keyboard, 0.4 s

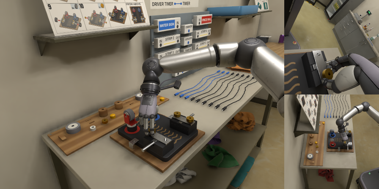R 13 352 515, 1 100 2, -27 2 -96, 18, tips 12 25 104, 20 57 105, 5 55 105, -8 34 52. Base. Camera 426, -2 40 92, 100 5 0

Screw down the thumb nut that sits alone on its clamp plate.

> d1 e44 x15 middle -1 -1 0 ring 0 0 -2
